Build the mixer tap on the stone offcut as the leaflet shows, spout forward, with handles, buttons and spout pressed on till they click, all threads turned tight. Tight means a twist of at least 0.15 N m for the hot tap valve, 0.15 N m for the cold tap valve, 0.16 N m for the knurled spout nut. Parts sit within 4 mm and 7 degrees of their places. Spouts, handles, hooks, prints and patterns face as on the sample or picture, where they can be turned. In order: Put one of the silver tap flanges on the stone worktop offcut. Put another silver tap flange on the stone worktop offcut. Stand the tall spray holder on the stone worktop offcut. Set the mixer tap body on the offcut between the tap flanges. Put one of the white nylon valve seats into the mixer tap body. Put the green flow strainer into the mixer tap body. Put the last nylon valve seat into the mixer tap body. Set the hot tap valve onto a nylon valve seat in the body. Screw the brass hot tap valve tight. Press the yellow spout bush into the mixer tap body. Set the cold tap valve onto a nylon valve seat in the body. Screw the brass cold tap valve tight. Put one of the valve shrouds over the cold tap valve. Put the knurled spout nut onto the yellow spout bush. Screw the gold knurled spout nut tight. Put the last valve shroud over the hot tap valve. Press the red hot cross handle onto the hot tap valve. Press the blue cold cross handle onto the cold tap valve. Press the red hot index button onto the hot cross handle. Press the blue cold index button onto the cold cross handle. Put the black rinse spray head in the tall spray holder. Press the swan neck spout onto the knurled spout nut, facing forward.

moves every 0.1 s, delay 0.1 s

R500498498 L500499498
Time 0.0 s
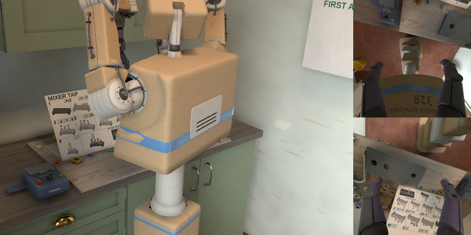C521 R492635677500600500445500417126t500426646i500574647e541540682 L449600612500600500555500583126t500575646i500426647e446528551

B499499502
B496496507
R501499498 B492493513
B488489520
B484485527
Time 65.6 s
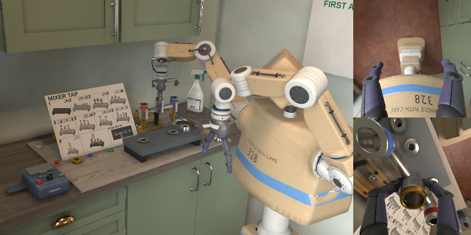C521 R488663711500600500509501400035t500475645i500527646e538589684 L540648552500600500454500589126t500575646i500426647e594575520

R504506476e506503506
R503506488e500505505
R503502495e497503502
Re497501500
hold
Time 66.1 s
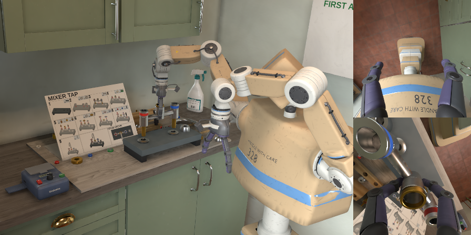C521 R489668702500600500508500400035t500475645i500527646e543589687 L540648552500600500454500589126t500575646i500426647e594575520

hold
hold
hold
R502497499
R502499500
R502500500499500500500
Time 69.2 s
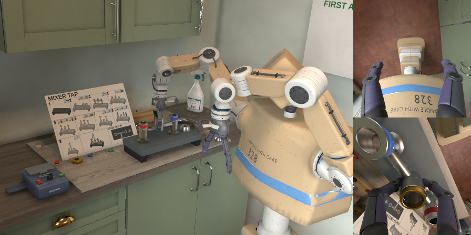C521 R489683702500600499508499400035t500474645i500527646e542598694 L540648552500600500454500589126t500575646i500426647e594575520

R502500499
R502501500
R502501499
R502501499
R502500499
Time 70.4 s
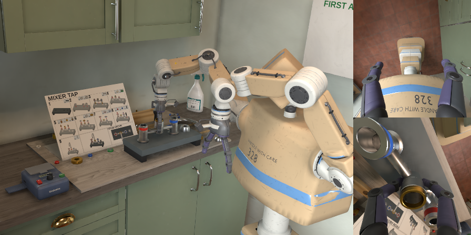C521 R489686702500600499508499400035t500474645i500527646e542600695 L540648552500600500454500589126t500575646i500426647e594575520

R502498499t500520493i500469487
Rt500499500i500500501
Rt500498500i500502500
Rt500496500i500504500
Rt500493500i500507500
Rt500493500
Ri500504500
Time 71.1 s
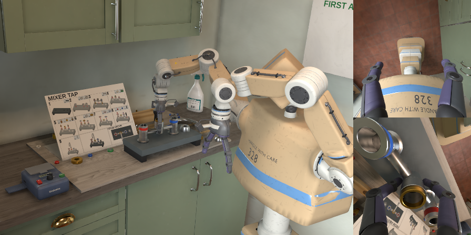C521 R489686702499600499508499400046t500469646i500531647e542600695 L540648552500600500454500589126t500575646i500426647e594575520

hold
R502495499
R502490499
R502480500
R502469500e499481486
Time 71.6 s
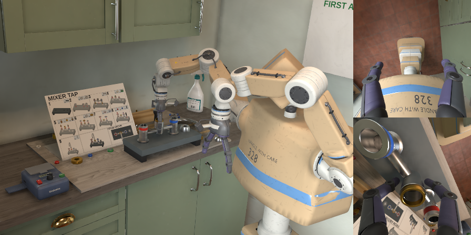C521 R489684702500600498508498400054t500464646i500535647e542599694 L540648552500600500454500589126t500575646i500426647e594575520

R502463499e498476481
R502462499e497478481
R501469499
R501478500499500500500
R502487500
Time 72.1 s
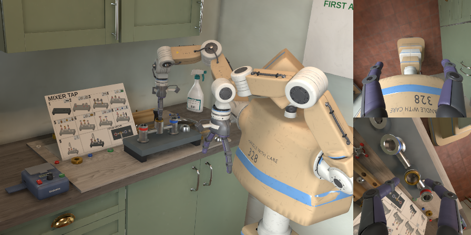C521 R489667702499600499508499400054t500464646i500535647e543588687 L540648552500600500454500589126t500575646i500426647e594575520

hold
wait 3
Rt500500501
Rt500494503i500506502
Rt500481504i500519503
Rt500469501i500531501
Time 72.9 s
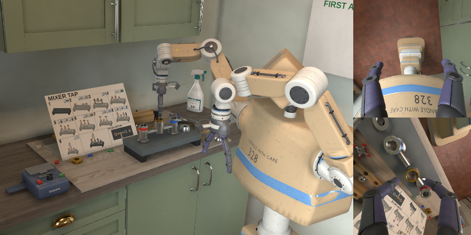C521 R489664702500600498508498400057t500462647i500536647e543587685 L540648552500600500454500589126t500575646i500426647e594575520

Rt500473498i500531498
Rt500481497i500521497
Rt500490498
Rt500495499
Rt500499499
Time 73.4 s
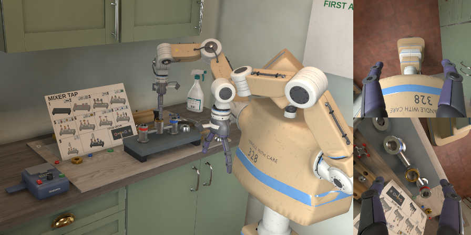C521 R489664702500600498508498400126t500426647i500573647e543587685 L540648552500600500454500589126t500575646i500426647e594575520

R502498498500501500500t500507500i500493500
R502497494501504500500t500512500i500488500
R503497489501508499500t500512500
R503497482501515499500t500509499i500490499
R503499476502522498500t500506499i500490499e499496495
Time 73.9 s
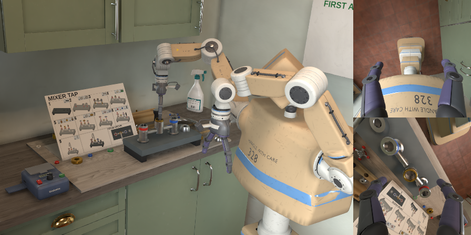C521 R489664700500600499502499400109t500437647i500563647e543587685 L540648552500600500454500589126t500575646i500426647e594575520

R502501475502528498500t500505500i500489500e496497495
R501504475503531498500t500506500i500488500e494499495
R500507476503532499500t500507500i500488497e492501495
R500509478503532499500t500508500i500488493e490504497
R500510479503533499500t500508500i500487485e487506499
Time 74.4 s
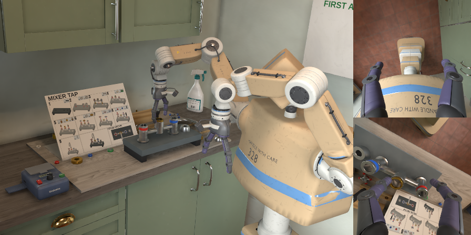C521 R489666687504600503453505412082t500447646i500546646e542585683 L540648552500600500454500589126t500575646i500426647e594575520

R499513480504532499500t500508498i500488487e485503495
R498515480504529500500t500508494i500490491e485504494
R498514482503525500500t500508491i500492497
R499511486501517500500t500510488
R500508491501510501500t500511490
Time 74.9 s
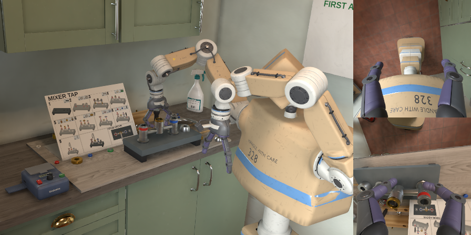C521 R488674677508599507414511450050t500460640i500528631e535588681 L540649552500600500454500589126t500575646i500426647e594575520

R501503496501505501500t500509494i500498500
Rt500507497
Rt500502501
Ri500489495
Rt500502499i500499500
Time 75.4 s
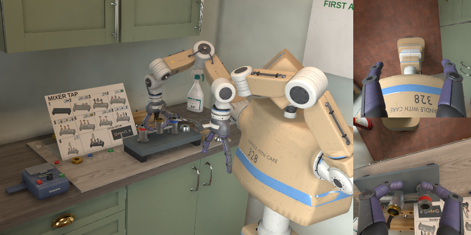C521 R487677675508599508409511459034t500473631i500524631e533589681 L540648552500600500454500589126t500575646i500426647e594575520

Ri500502501 B503499501
B508496503
Rt500501500 B513493505
B518491506
B524489508
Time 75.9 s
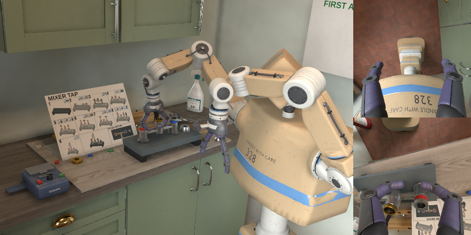C521 R483676674508599508410511458031t500475630i500523631e528589680 L537648551500600500453500588126t500575646i500426647e590575520

B528487509
B532484511
B536482513
B540481514
B543480515
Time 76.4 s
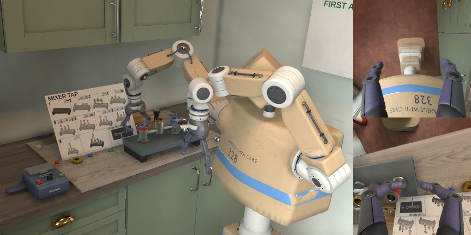C521 R462676668508599508411511455031t500475630i500523631e507589676 L521648548500600500450500587126t500575646i500426647e575575519

B545479515
B546478516
B548477517
B550476517
B550477517
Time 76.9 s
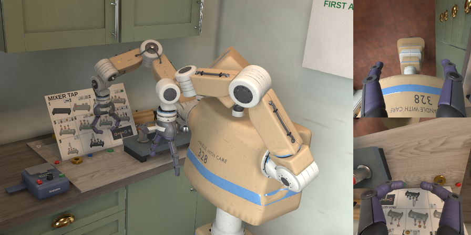C521 R430676658507599509414511450031t500475630i500523631e474589669 L495648542500600500445500583126t500575646i500426647e552575515

B549477517
B549477517
B546478516
R503498500 B544479515
B542480514
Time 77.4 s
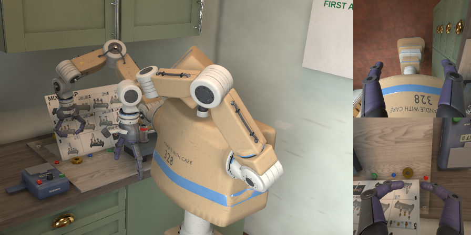C521 R395677645507599509418511444031t500475630i500523631e440589659 L468649533500600500440500580126t500575646i500426647e526575510

B540481514
B536483513
B531485511
B528486509
B523489508
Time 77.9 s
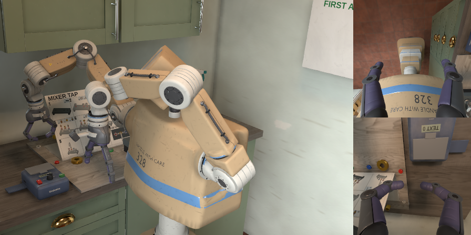C521 R369677633507599509421511440031t500475630i500524631e413589649 L448649525500600500436500577126t500575646i500426647e507575505

B518491506
B513494504
B508496503
hold
hold
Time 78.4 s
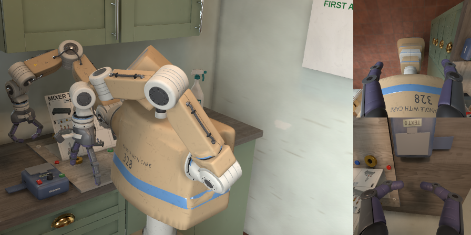C521 R358677628506599510422511439031t500475630i500524631e402589645 L439648522500600500434500575126t500575646i500426647e499575503

hold
hold
hold
R499501504500502500500
R497504511501504500500
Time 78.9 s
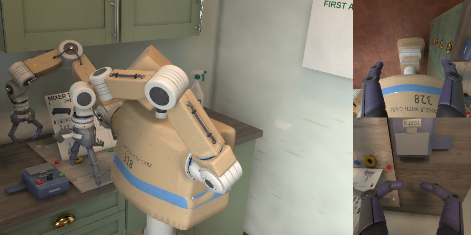C521 R358677628506599510422511439031t500475630i500524631e401589645 L439648522500600500434500575126t500575646i500426647e499575503

R493509522501509501500
R490514532502515501500
R490516539503522502500e492512504
R490516543504526502500e492512503
R492516545505530503500e491516505
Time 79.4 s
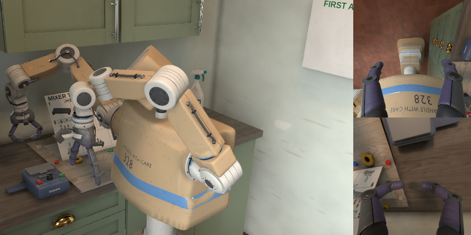C521 R353683642508599510410512459031t500475630i500524631e399594647 L439648522500600500434500575126t500575646i500426647e499575503

R493517547506532503500e490520506
R493516547506532504500
R494516548506533504500
R495516548506532504500
R496516546506529504500
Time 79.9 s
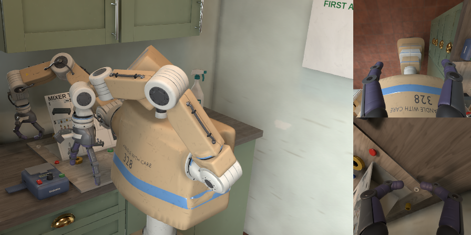C521 R348693667510598514402508517031t500475630i500524631e394605651 L439648522500600500434500575126t500575646i500426647e499575503

R497517542505523503500
R498516536504518503500
R500513525503512502500
R501509513502506502500
R502503505
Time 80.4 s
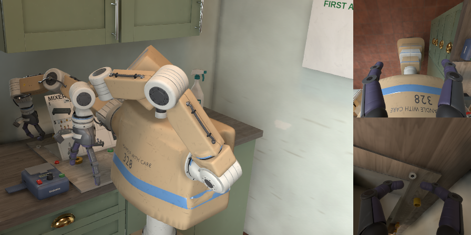C521 R346702688513598517416502554031t500475630i500524631e387619649 L439648522500600500434500575126t500575646i500426647e499575503

R502499501
hold
R503499499500500500500
hold
hold
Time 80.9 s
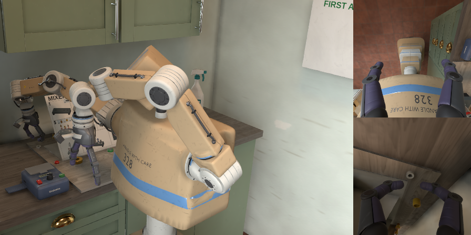C521 R346704689512598517417500556031t500475630i500524631e387620650 L439648522500600500434500575126t500575646i500426647e499575503

hold
hold
hold
R503498498
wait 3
R504502499
R506507499t500501500
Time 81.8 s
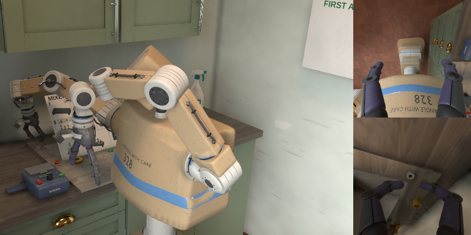C521 R346704689512598517417500556031t500475630i500524631e387620650 L439648522500600500434500575126t500575646i500426647e499575503

R507514500t500503499i500496499
R507517501t500503500i500497500
R506515502t500502499i500497499
R504510502t500501500i500499500
R504504501i500497499
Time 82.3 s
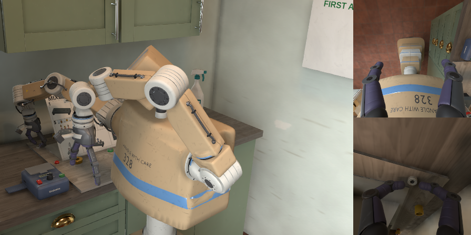C521 R348712690512598517417500556026t500478630i500521630e387624652 L439648522500600500434500575126t500575646i500426647e499575503

Rt500498501i500500501
Rt500501499i500497499
Rt500505500i500496501
hold
Rt500504501i500496501
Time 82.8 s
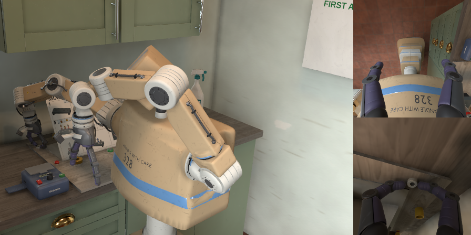C521 R348713690512598517417500556021t500480629i500518630e388625653 L439648522500600500434500575126t500575646i500426647e499575503

Rt500503500i500495500
Rt500499500i500498499
Rt500501498i500495497
hold
Rt500504499i500495498
Rt500503499
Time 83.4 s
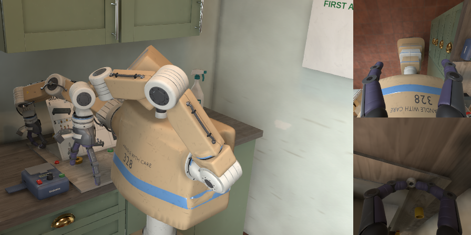C521 R348713690512598517417500556014t500483629i500514630e388625653 L439648522500600500434500575126t500575646i500426647e499575503

Rt500504499
Ri500494498
R502498499
R502493499
R503485498
R503475489500497500500
